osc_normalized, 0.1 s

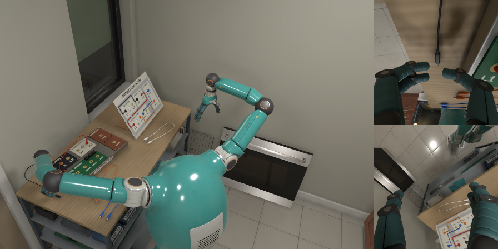R 319 -355 329, 0 0 -100, 0 100 0, 126, tips 0 -75 146, 12 74 147, -12 74 147. L 431 508 45, -24 -4 -97, 44 -89 -7, 22, tips 0 20 129, 12 -19 130, -12 -19 131. Base. Camera -722 527 1386, 62 -44 -64, -53 -84 7

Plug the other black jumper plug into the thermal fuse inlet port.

[0.000, 0.000, 0.000, 0.000, 0.000, 0.000, -1.00, 0.000, 0.000, 0.000, 0.000, 0.000, 0.000, 0.000, 0.000, 0.000, 0.016, 0.011, -0.069, 0.000, 0.000, 0.056, 0.65, 0.000, 0.000, 0.000, 0.000, 0.000, 0.000, 0.000, 0.000, 0.000, 0.000, 0.000, 0.000]
